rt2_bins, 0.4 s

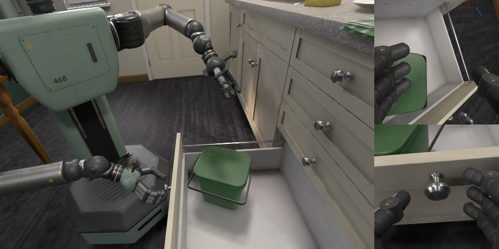R 374 52 234, 62 61 -50, 70 -71 1, 65, tips 0 -40 145, 23 37 147, 0 42 147, -23 39 147. L 417 406 492, 78 -24 -57, 21 -76 61, 70, tips 0 50 145, 23 -38 147, 0 -38 147, -23 -38 147. Camera 803 -139 810, -63 52 -57, 69 72 -10

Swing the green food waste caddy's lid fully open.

0 109 127 179 109 126 149 52 128 117 128 128 140 128 128 139 128 128 139 128 134 125 57 119 125 179 156 128 120 128 128 130 128 128 130 128 128 130 128
